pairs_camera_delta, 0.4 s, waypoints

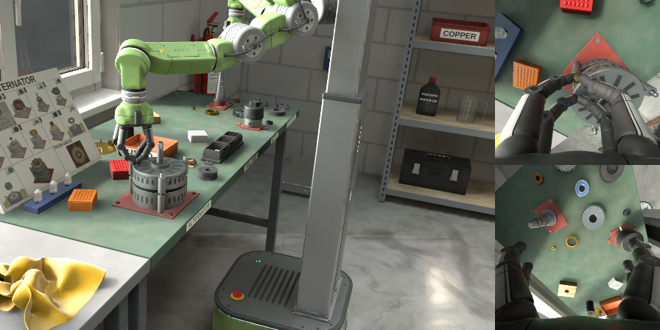R -57 -441 2183, -8 93 36, 68 31 -66, 126, tips 19 -83 141, 18 82 142, -18 83 142, -18 -83 141. L -290 -20 1395, -7 93 36, 92 -8 39, 7, tips 18 10 146, 18 -13 146, -18 -5 145, -18 5 145. Base. Camera 614, 8 -93 -36

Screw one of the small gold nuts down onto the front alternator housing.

R: position x=+0 y=+0 z=+0 thumb thumb_x=+0 thumb_y=-1 thumb_z=+0 index index_x=+0 index_y=+0 index_z=+0 middle middle_x=+0 middle_y=+1 middle_z=+0 ring ring_x=+0 ring_y=-1 ring_z=+0 | L: position x=-15 y=-1 z=-1 rotation rx=-3.7 ry=+48.3 rz=+18.8 grip=-7 thumb thumb_x=+0 thumb_y=-13 thumb_z=-6 index index_x=+0 index_y=+20 index_z=-9 middle middle_x=+0 middle_y=+17 middle_z=-9 ring ring_x=+0 ring_y=-17 ring_z=-9 | base forward=+0 left=+0 turn_left=+0.0
